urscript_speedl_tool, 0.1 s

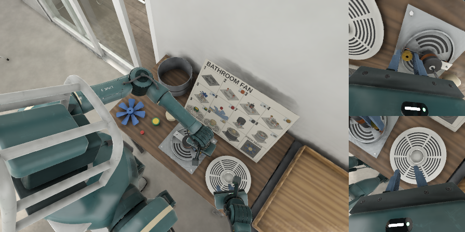R 164 966 86, -5 88 46, 100 0 9, 37. L 76 1007 251, 0 100 -1, -85 1 53, 32. Base. Camera 1051, -3 92 38, 100 4 0

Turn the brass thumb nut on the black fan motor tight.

speedl(in_tool([0.000, 0.000, 0.000, 0.00, 0.00, 0.00]), a=5) # right
rq_move(170) # right
speedl(in_tool([-0.005, -0.006, -0.006, -0.01, -0.02, -2.00]), a=5) # left
rq_move(180) # left
set_base([0.000, 0.000, 0.00])
